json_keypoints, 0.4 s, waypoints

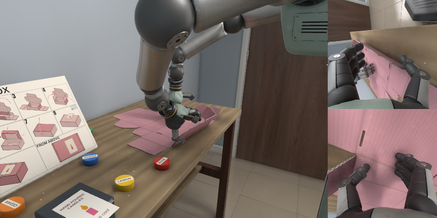R 596 -38 20, 0 1 -100, -50 87 1, 60, tips 0 -39 144, 23 37 146, 0 38 146, -23 38 146. L 391 155 80, -2 -76 -65, 2 65 -76, 85, tips 0 52 145, 23 -51 147, 0 -51 147, -23 -51 147. Base. Camera -56 865 423, 59 -75 -30, -78 -63 2
{"right": {"points": [596.2, -39.4, 139.9, 616.0, -72.8, 19.6, 576.1, -4.0, 20.3], "thumb": [0.0, -39.3, 144.5], "index": [23.0, 37.5, 146.2], "middle": [0.0, 37.9, 146.3], "ring": [-23.0, 37.6, 146.2]}, "left": {"points": [393.4, 246.4, 158.5, 391.6, 189.6, 40.5, 389.7, 121.2, 120.0], "thumb": [0.0, 52.0, 145.1], "index": [23.0, -50.9, 146.9], "middle": [0.0, -50.5, 146.7], "ring": [-23.0, -51.1, 146.8]}, "base": [0.0, 0.0, 0.000]}

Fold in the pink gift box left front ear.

{"right": {"points": [594.2, -38.5, 122.6, 615.5, -73.8, 2.8, 574.9, -3.4, 2.4], "thumb": [0.0, -40.3, 146.0], "index": [23.0, 40.5, 148.0], "middle": [0.0, 38.9, 148.1], "ring": [-23.0, 39.6, 148.2]}, "left": {"points": [431.1, 245.3, 145.9, 428.1, 190.9, 26.6, 426.6, 120.6, 105.5], "thumb": [0.0, 51.6, 145.2], "index": [23.0, -51.3, 146.9], "middle": [0.0, -51.2, 146.7], "ring": [-23.0, -51.4, 146.8]}}
